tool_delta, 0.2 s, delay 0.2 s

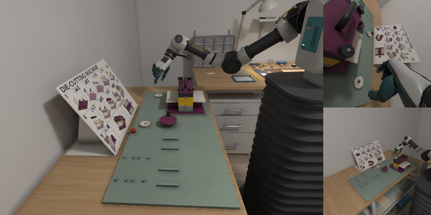R -29 343 1060, -33 93 14, -52 -6 -86, 39, tips 15 9 124, 15 83 125, 6 43 75, -10 40 66, -21 39 59. Base. Camera 455, -2 44 90, 100 4 0

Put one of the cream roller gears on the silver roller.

R510500542494494471499t500500500i500500500m500500500l500500500 B500500500
